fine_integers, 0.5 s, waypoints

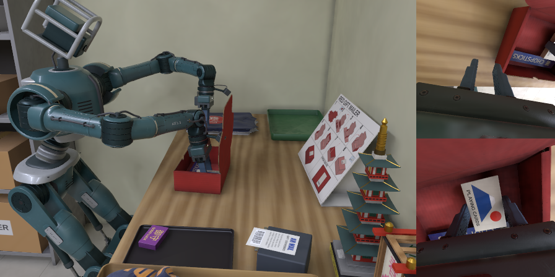R 561 -51 37, 21 0 -98, -2 -100 0, 58. L 512 188 143, 1 -15 -99, 2 -99 15, 28. Base. Camera 785 -1233 617, -17 92 -35, 98 18 -1
56091,-5123,3694,-31227,263,-3262,5750,51176,18768,14253,29954,250,84,2812,0,0,0

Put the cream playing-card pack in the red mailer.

56189,-5204,2007,-31210,254,-3302,5351,51164,18767,14259,29948,252,81,2812,4,7,1
